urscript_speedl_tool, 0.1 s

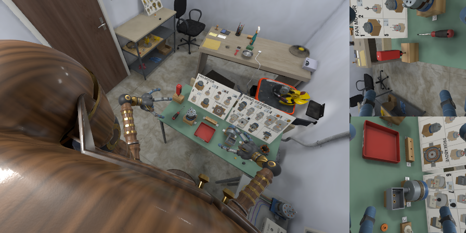R 422 893 309, -33 56 76, 92 2 39, 195, tips 0 -110 179, 109 0 179, 0 109 179, -109 0 179. L -109 827 580, 70 62 36, 15 37 -92, 195, tips 0 110 179, 110 0 179, 0 -110 179, -110 0 179. Base. Camera 1138, 0 87 49, 100 0 0

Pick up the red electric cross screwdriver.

speedl(in_tool([0.000, 0.000, 0.000, 0.00, 0.00, 0.00]), a=5) # right
rq_move(0) # right
set_thumb([0.000, 0.000, 0.000]) # right
set_index([0.000, 0.000, 0.000]) # right
set_middle([0.000, 0.000, 0.000]) # right
set_ring([0.000, 0.000, 0.000]) # right
speedl(in_tool([0.000, 0.000, 0.000, 0.00, 0.00, 0.00]), a=5) # left
rq_move(0) # left
set_thumb([0.000, 0.000, 0.000]) # left
set_index([0.000, 0.000, 0.000]) # left
set_middle([0.000, 0.000, 0.000]) # left
set_ring([0.000, 0.000, 0.000]) # left
set_base([0.160, -0.001, 0.14])
